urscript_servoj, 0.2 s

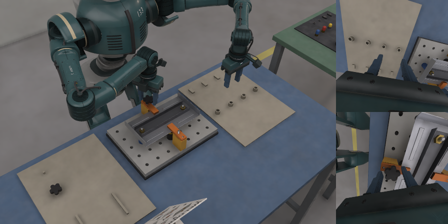R joints 83 21 -88 126 -96 94 -10, 288 -27 977, 1 0 -100, 90 43 1, 51. L joints 100 58 -98 106 95 -89 48, 444 274 1024, 0 0 -100, 0 -100 0, 50. Torso joints 430. Base. Camera 1122 -622 1971, -53 45 -72, 62 78 3
servoj([1.4500, 0.3655, -1.5376, 2.2025, -1.6737, 1.6324, -0.1784]) # right
rq_move(137) # right
servoj([1.7448, 1.0202, -1.7030, 1.8584, 1.6613, -1.5591, 0.8341]) # left
rq_move(138) # left
set_torso([0.430])
set_base([0.000, 0.000, 0.0000])

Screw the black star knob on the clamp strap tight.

servoj([1.4639, 0.3682, -1.5495, 2.2041, -1.6676, 1.6166, -0.6752]) # right
